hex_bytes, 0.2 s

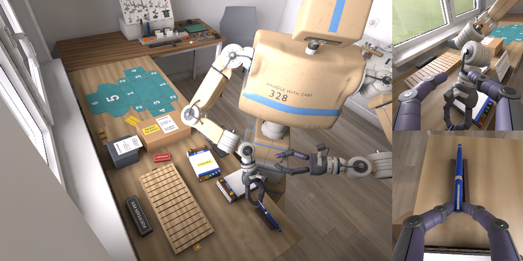R 317 876 447, 33 77 -55, -85 0 -52, 6, tips 0 -11 145, 0 12 146. L 342 651 489, -92 28 28, 32 10 94, 30, tips 0 24 146, 0 -23 147. Base. Camera 914, 5 72 69, 100 -7 0

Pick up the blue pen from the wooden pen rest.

8897FE755800800800FFF800800800800800800800800800800800800C25800800800800800800800800800
